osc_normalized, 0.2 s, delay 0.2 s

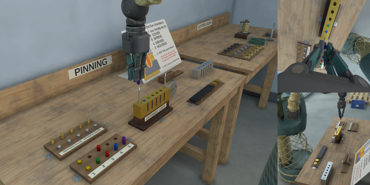R 591 -344 224, 0 0 -100, -94 33 1, 11. Camera 303 390 564, 31 -83 -46, -94 -35 -1

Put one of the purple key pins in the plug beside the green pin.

[-0.063, -0.178, -0.157, 0.000, 0.000, 0.000, 0.85]
